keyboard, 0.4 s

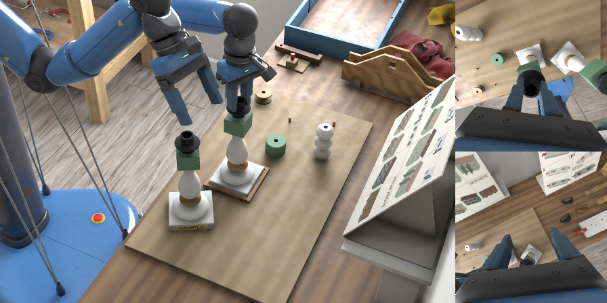R -48 812 941, 39 85 -36, -68 0 -74, 74. L 31 987 1168, 0 100 1, -83 0 -56, 29. Base. Camera 1267, 0 70 71, 100 -1 0

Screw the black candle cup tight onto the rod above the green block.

L> e37 x28
